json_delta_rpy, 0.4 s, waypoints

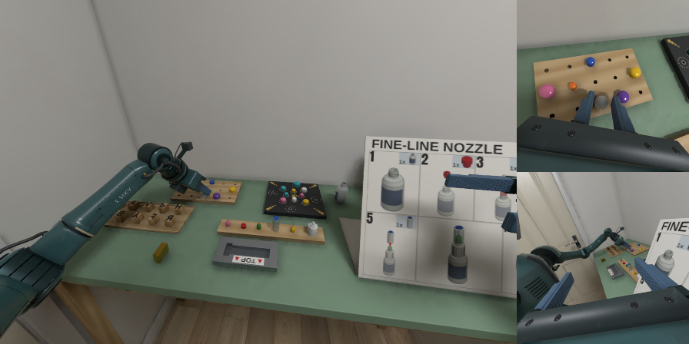R 388 -229 1062, 12 99 -7, 99 -12 -12, 110. L 622 309 860, 58 -21 -79, -35 -94 0, 31. Base. Camera 119 18 1211, 87 18 -46, 20 -98 0

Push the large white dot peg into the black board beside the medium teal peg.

{"left": {"position": {"x": 0.2, "y": 0.5, "z": -9.9}, "rotation": {"roll": 0.0, "pitch": 0.0, "yaw": 0.1}}, "base": {"forward": -0.2, "left": 0.1, "turn_left": 0.0}}
